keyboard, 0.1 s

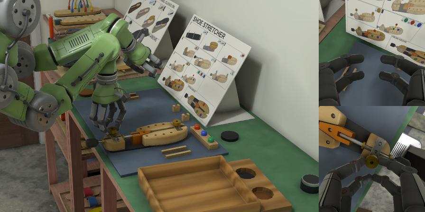R -143 748 1431, 0 100 0, -65 0 -76, 21, tips 19 -18 146, 18 19 146, -18 7 142, -18 -7 142. L -21 678 1726, 45 74 50, 75 0 -67, 28, tips 18 22 130, 18 -21 130, -18 -22 131, -18 22 131. Base. Camera 816, 1 43 90, 100 -2 0

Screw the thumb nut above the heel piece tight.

R> d3 w2 e12 x15
